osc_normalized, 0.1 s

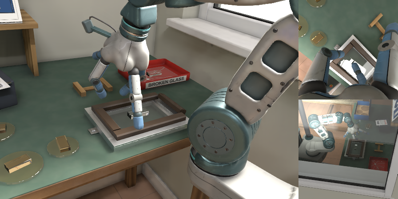R 464 180 904, 29 13 -95, 12 -99 -10, 37, tips 0 -28 157, 124 0 139, 0 28 158, -124 0 138. Camera -89 386 1203, 77 -43 -47, -45 -89 8

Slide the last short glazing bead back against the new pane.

[0.012, -0.138, 0.009, -0.041, -0.003, -0.012, 0.53, 0.000, 0.000, 0.000, 0.000, 0.000, 0.000, 0.000, 0.000, 0.000, 0.000, 0.000, 0.000]
